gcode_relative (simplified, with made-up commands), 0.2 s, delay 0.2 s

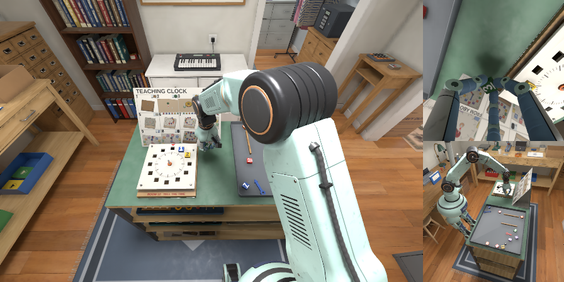R 516 231 102, 6 0 -100, -5 100 0, 18, tips 0 -21 146, 7 4 146, -18 11 146. Base. Head 0 50. Camera 47 210 702, 64 0 -77, 0 -100 0

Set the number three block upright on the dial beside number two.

G91 G1 X-23.7 Y27.5 Z-8.5 A-0.5 B-0.4 C8.9 S2.5
